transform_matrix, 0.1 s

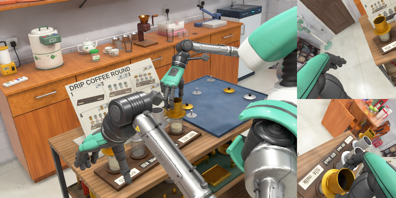R 498 -75 153, 0 0 -100, -3 100 0, 63, tips 15 7 124, 24 86 125, 6 86 125, -10 40 62, -22 39 57. L 349 447 243, 0 0 -100, -100 1 0, 96, tips 15 12 123, 21 -106 124, 4 -106 125, -13 -107 122, -28 -104 102. Base. Camera -84 818 685, 56 -70 -43, -80 -60 -7
right matrix: -1.000 -0.025 0.003 0.498 -0.025 1.000 0.000 -0.075 -0.003 0.000 -1.000 0.153; gripper: 0.063; thumb: 0.015 0.007 0.124; index: 0.024 0.086 0.125; middle: 0.006 0.086 0.125; ring: -0.010 0.040 0.062; little: -0.022 0.039 0.057
left matrix: -0.009 -1.000 0.004 0.349 -1.000 0.009 -0.001 0.447 0.001 -0.004 -1.000 0.243; gripper: 0.096; thumb: 0.015 0.012 0.123; index: 0.021 -0.106 0.124; middle: 0.004 -0.106 0.125; ring: -0.013 -0.107 0.122; little: -0.028 -0.104 0.102
base: 0.000 0.000 0.000

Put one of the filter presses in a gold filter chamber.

right thumb: 0.015 0.008 0.124; index: 0.024 0.085 0.125; middle: 0.006 0.085 0.125; ring: -0.010 0.039 0.065; little: -0.021 0.039 0.059
left matrix: -0.009 -1.000 0.004 0.349 -1.000 0.009 0.000 0.447 0.000 -0.004 -1.000 0.243
